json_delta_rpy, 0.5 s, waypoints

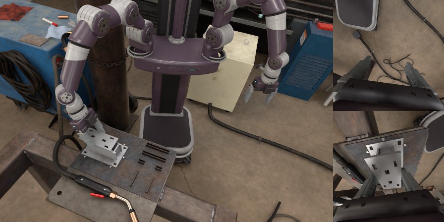R 488 -346 761, 19 37 -91, -93 37 -4, 66. L 281 385 823, 0 0 -100, 0 100 0, 94. Base. Camera 1018 -122 1528, -67 7 -74, 2 100 8

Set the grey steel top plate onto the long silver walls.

{"right": {"position": {"x": 6.6, "y": 19.5, "z": -6.0}, "rotation": {"roll": 0.3, "pitch": -0.8, "yaw": 0.0}, "grip": 0.59}, "left": {"position": {"x": 0.0, "y": 0.3, "z": -0.2}, "rotation": {"roll": 0.0, "pitch": -0.1, "yaw": 0.0}}}
